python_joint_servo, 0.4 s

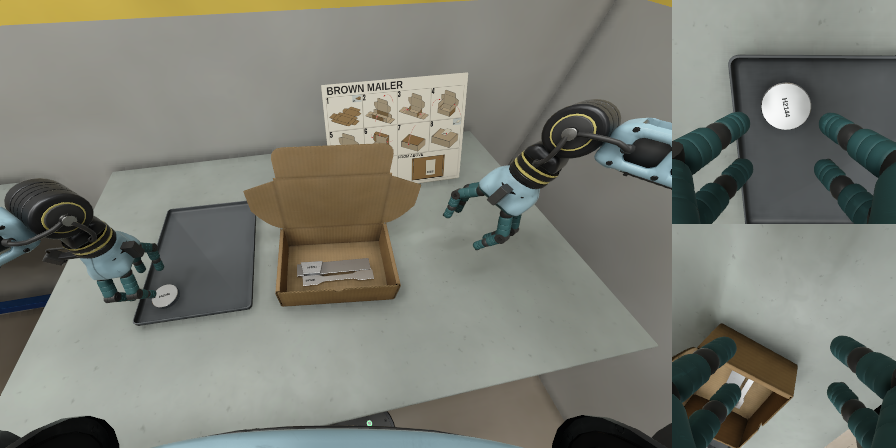R joints 119 70 -121 111 -71 73 1, 441 -263 1029, 3 26 -97, -82 -55 -17, 62, tips 19 -39 131, 19 39 131, -19 39 131, -19 -40 131. L joints 102 92 -113 121 -97 80 38, 363 387 947, 0 0 -100, 99 15 0, 45, tips 19 31 131, 19 -30 131, -19 -30 131, -19 30 131. Torso joints 742. Base. Head 0 52. Camera 127 0 1435, 61 0 -79, 0 -100 0
right.servo_j([2.082, 1.221, -2.119, 1.944, -1.239, 1.270, 0.018])
right.gripper.move(0.062)
right.move_thumb(0.019, -0.039, 0.131)
right.move_index(0.019, 0.039, 0.131)
right.move_middle(-0.019, 0.039, 0.131)
right.move_ring(-0.019, -0.040, 0.131)
left.servo_j([1.774, 1.610, -1.978, 2.119, -1.688, 1.400, 0.671])
left.gripper.move(0.045)
left.move_thumb(0.019, 0.031, 0.131)
left.move_index(0.019, -0.030, 0.131)
left.move_middle(-0.019, -0.030, 0.131)
left.move_ring(-0.019, 0.030, 0.131)
torso.move(0.742)
base.move(0.000, 0.000, 0.000)
head.move(-0.001, 0.909)

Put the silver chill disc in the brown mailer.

right.move_index(0.019, 0.038, 0.131)
right.move_middle(-0.019, 0.040, 0.131)
left.servo_j([1.621, 1.526, -2.074, 2.024, -1.780, 1.166, 0.696])
left.gripper.move(0.053)
left.move_thumb(0.019, 0.034, 0.131)
left.move_index(0.019, -0.034, 0.131)
left.move_middle(-0.019, -0.034, 0.131)
left.move_ring(-0.019, 0.034, 0.131)
